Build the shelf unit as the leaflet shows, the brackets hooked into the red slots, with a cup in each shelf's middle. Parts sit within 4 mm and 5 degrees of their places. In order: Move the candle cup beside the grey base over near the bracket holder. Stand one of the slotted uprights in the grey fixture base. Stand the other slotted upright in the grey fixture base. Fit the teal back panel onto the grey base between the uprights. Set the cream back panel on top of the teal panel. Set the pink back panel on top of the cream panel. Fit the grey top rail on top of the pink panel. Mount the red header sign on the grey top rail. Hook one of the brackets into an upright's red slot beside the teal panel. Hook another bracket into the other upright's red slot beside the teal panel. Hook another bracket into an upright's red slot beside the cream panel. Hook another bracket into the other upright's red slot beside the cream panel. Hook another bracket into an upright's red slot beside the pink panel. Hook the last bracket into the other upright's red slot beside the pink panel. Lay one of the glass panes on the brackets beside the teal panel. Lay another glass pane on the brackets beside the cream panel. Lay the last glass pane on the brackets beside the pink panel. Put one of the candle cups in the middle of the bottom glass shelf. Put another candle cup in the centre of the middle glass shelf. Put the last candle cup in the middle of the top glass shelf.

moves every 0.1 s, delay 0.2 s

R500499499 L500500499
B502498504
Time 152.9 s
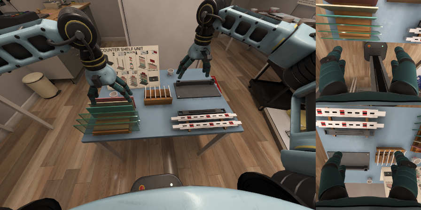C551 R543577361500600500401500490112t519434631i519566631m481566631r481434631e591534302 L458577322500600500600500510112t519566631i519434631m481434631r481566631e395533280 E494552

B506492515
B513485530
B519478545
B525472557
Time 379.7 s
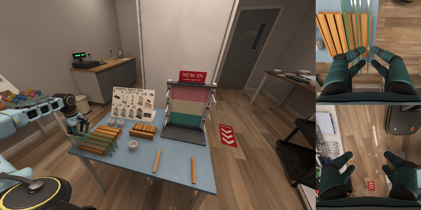C532 R629605205500600500412500548068t519458631i519542631m481542631r481458631e583564145 L388619367500600500475500403012t519515631i519486631m481486631r481514631e389552292 E528532

L501531500
L500532500
L500531500
L500530500
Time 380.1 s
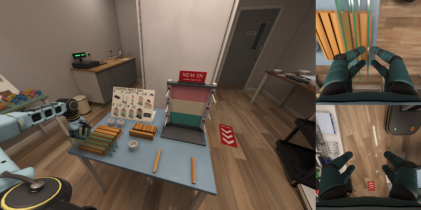C532 R629605205500600500412500548068t519458631i519542631m481542631r481458631e583564145 L388628367500600500475500403012t519515631i519486631m481486631r481514631e390553293 E528532

L500525499
L500519499
L500512499
hold
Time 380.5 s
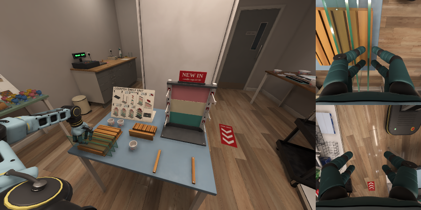C532 R629605205500600500412500548068t519458631i519542631m481542631r481458631e583564145 L388638367500600499475500403012t519515631i519486631m481486631r481514631e391556296 E528532

hold
Lt500495500i500505500m500505500r500495500
hold
Lt500494500i500505500m500505500r500495500
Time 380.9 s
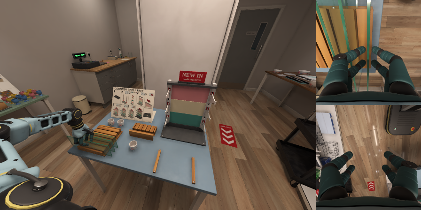C532 R629605205500600500412500548068t519458631i519542631m481542631r481458631e583564146 L388641367500600500475500403012t519515631i519486631m481486631r481514631e391557297 E528532

Lt500494500i500505500m500505500r500495500
L500498499t500498500i500505500m500505500r500495500
L500493499t500496498i500506498m500506498r500494498
L500485500t500487493i500519490m500519490r500482490
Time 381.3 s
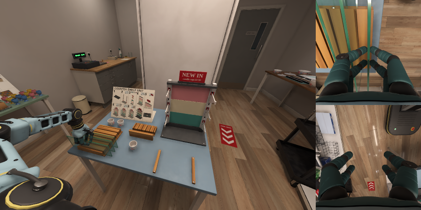C532 R629605205500600500412500548068t519458631i519542631m481542631r481458631e583564145 L388641367500600500475500403002t519509632i519491631m481491631r481510631e391557297 E528532

L500471500t500479487i500529480m500529480r500471480
L501456499t500477487i500532477m500532477r500468478
L501443499t500479487
L503436499
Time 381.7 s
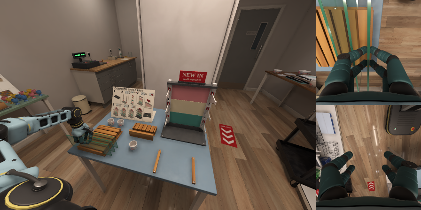C532 R629605205500600500412500548068t519458631i519542631m481542631r481458631e584564145 L388637367500600500475500403000t519508631i519492631m481492631r481508631e391555295 E528532

L510435499503501500500t500479488
L520437499506501499500
L536446499509501499500
L550456498510501498500
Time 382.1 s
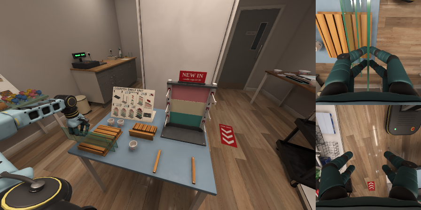C532 R629605205500600500412500548068t519458631i519542631m481542631r481458631e584564145 L389619367500600501474501403000t519507630i519493631m481493631r481507631e389551291 E528532

L561470497511502498500
L567481496511502497500
L570491496511501497500
L571498495510501497500
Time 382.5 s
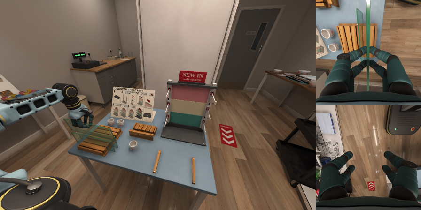C532 R629605205500600500412500548068t519458631i519542631m481542631r481458631e584564145 L403603367501599511473511404000t519507630i519493631m481493631r481507631e388547286 E528532

L572503495510501497500
L572506494510501497500
L572509494510501497500
L571510494510501496500
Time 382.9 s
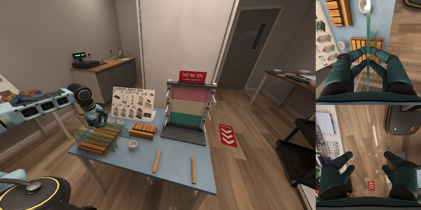C532 R629605205500600500412500548068t519458631i519542631m481542631r481458631e584564145 L425602366503597523472523407000t519507630i519493631m481493631r481507631e388547286 E528532

L571512494510501496500
L570513494510501496500
L570514494511500496500
L569515494511500497500
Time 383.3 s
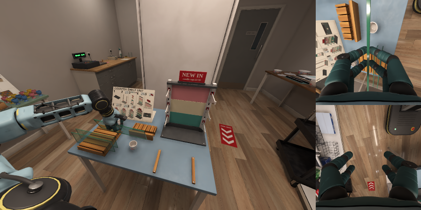C532 R629605205500600500412500548068t519458631i519542631m481542631r481458631e583564145 L449606365506594534473534410000t519507630i519493631m481493631r481507631e390551294 E528532

L569516494512500496500
L569516494512501496500e535541538
L569517493513501496500e541540536
L569517493514501496500e546540533
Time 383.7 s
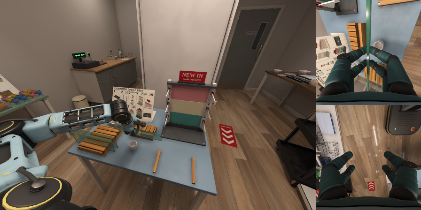C532 R629605205500600500412500548068t519458631i519542631m481542631r481458631e583564145 L471611363509589545474545415000t519507630i519493631m481493631r481507631e397563306 E528532

L568517493516500496500e550540529
L568518493517500495500t500480489i500532477e554539524
L567519494518500495500
L566519494520501494500
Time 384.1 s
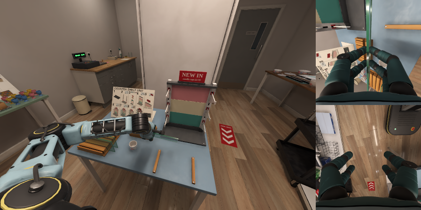C532 R629605205500600500412500548068t519458631i519542631m481542631r481458631e583564145 L494617362512581557476558423000t519507630i519493631m481493631r481507631e412576318 E528532

L563518494522501494500
L558517494523501493500
L550514495524501493500
L542513496524501493500
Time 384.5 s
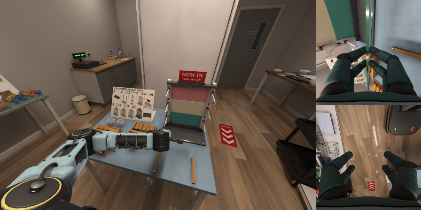C532 R629605205500600500412500548068t519458631i519542631m481542631r481458631e583564145 L516623361517566573480575437000t519507630i519493631m481493631r481507631e430589322 E528532

L534510497524501493500e532518494
L528508498524501493500e528515493
L522506499524501493500e524513493
L517505500525501493500e521512492
